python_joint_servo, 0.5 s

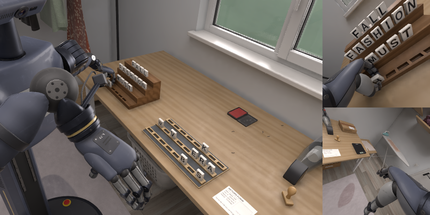R joints 102 50 -68 112 76 -98 58, 512 -204 1225, 0 0 -100, 100 0 0, 96, tips 15 -12 123, 21 106 124, 4 106 125, -13 107 122, -28 104 102. L joints -45 18 90 72 69 -57 -39, -90 742 804, 3 4 -100, -52 -85 -5, 14, tips 14 -31 124, 23 -61 125, 6 -60 124, -10 -43 56, -22 -42 50. Torso joints 720. Base. Camera 680 -490 1646, -26 78 -58, 93 36 8
right.servo_j([1.780, 0.881, -1.179, 1.959, 1.335, -1.715, 1.009])
right.gripper.move(0.096)
right.move_thumb(0.015, -0.012, 0.123)
right.move_index(0.021, 0.106, 0.124)
right.move_middle(0.004, 0.106, 0.125)
right.move_ring(-0.013, 0.107, 0.122)
right.move_little(-0.028, 0.104, 0.102)
left.servo_j([-0.787, 0.311, 1.573, 1.255, 1.208, -1.001, -0.681])
left.gripper.move(0.014)
left.move_thumb(0.014, -0.031, 0.124)
left.move_index(0.023, -0.061, 0.125)
left.move_middle(0.006, -0.060, 0.124)
left.move_ring(-0.010, -0.043, 0.056)
left.move_little(-0.022, -0.042, 0.050)
torso.move(0.720)
base.move(0.000, 0.000, 0.000)

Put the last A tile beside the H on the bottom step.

right.servo_j([1.780, 0.882, -1.179, 1.959, 1.335, -1.714, 1.008])
left.servo_j([-0.830, 0.306, 1.594, 1.337, 1.205, -1.046, -0.604])
left.gripper.move(0.020)
left.move_thumb(0.014, -0.030, 0.124)
left.move_index(0.023, -0.063, 0.125)
left.move_middle(0.006, -0.066, 0.125)
left.move_ring(-0.010, -0.043, 0.057)
